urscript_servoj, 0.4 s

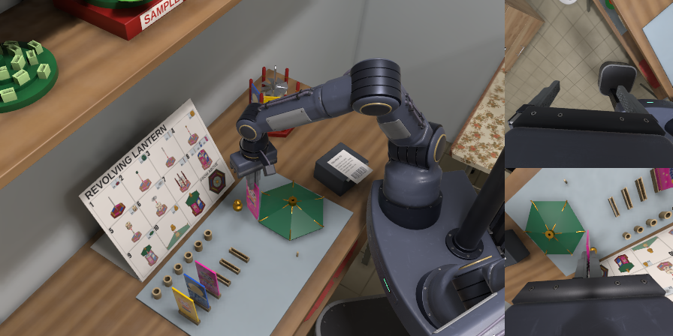R joints -44 49 -68 103 32 52 37, 456 -244 185, 0 0 -100, 94 35 0, 3. L joints 13 4 -9 88 -18 82 -20, 373 428 373, 0 0 -100, 0 -100 0, 110. Torso joints 577. Base. Camera 603 616 1257, -11 -64 -76, -99 15 1
servoj([-0.7603, 0.8486, -1.1855, 1.8027, 0.5541, 0.9163, 0.6446]) # right
rq_move(248) # right
servoj([0.2246, 0.0645, -0.1542, 1.5290, -0.3177, 1.4242, -0.3508]) # left
rq_move(0) # left
set_torso([0.577])
set_base([0.000, 0.000, 0.0000])

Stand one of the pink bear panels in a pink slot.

servoj([-0.6648, 0.7639, -1.3259, 1.9145, 0.5704, 0.8743, 0.6334]) # right
rq_move(255) # right
servoj([0.2237, 0.0639, -0.1536, 1.5268, -0.3183, 1.4267, -0.3501]) # left
set_base([0.000, 0.000, 0.0003])
